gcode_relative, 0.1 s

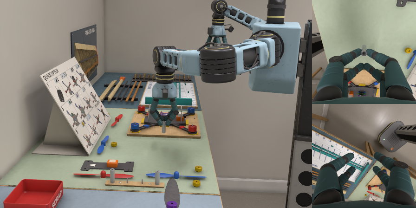R 326 -423 254, 0 0 -100, -70 71 0, 42, tips 19 -29 131, 19 29 131, -19 29 131, -19 -29 131. L 378 273 103, -1 1 -100, 95 31 -1, 6, tips 18 11 130, 19 -12 131, -19 -6 128, -19 6 128. Base. Camera 9 1534 509, 29 -92 -26, -95 -31 2

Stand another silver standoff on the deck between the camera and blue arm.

T2 G91 G1 X1.5 Y-28.9 Z2.6 A0.0 B0.1 C-2.8 S0.0
